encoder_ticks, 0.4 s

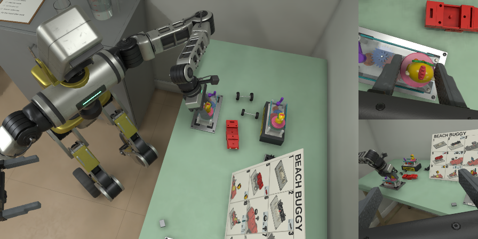R joints -3 68 57 122 -41 67 -23, 308 -276 311, 48 87 -7, 87 -48 4, 110. L joints 105 69 -90 135 -104 100 96, 382 291 66, 40 25 -88, 54 -84 0, 47. Torso joints 229. Base. Camera 718 -197 961, -37 37 -85, 72 69 -1
2011,2819,2698,3441,1577,2814,1782,110,3244,2836,1026,3588,864,3184,3136,47,229,0,0,2048

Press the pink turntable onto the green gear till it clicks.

2011,2819,2698,3441,1577,2814,1782,110,3237,2837,1022,3588,856,3179,3136,37,229,0,0,2048
